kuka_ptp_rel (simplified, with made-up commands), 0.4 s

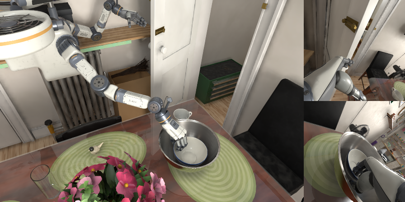R joints 35 65 -17 35 43 -45 21, 391 -715 56, -2 -13 -99, 56 -82 9, 16, tips 15 31 124, 21 62 125, 4 62 125, -13 64 122, -27 65 109. L joints 55 24 -20 111 53 -84 78, 511 27 349, 12 -83 -54, -98 -17 4, 96, tips 15 12 123, 21 -106 124, 4 -106 125, -13 -107 122, -28 -104 102. Torso joints 620. Camera 34 -1181 807, 33 69 -65, 90 -43 0

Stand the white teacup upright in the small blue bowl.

R: PTP_REL {A1 -8.54, A2 7.46, A3 4.36, A4 12.24, A5 4.46, A6 -5.06, A7 5.66}
R: GRIP(17.8)
R: SET_thumb({thumb_x -0.1, thumb_y -1.1, thumb_z 0.0})
R: SET_index({index_x 0.0, index_y 1.5, index_z 0.3})
R: SET_middle({middle_x 0.0, middle_y 1.3, middle_z 0.1})
R: SET_ring({ring_x 0.0, ring_y 0.2, ring_z 0.0})
R: SET_little({little_x 0.0, little_y 1.2, little_z 0.0})
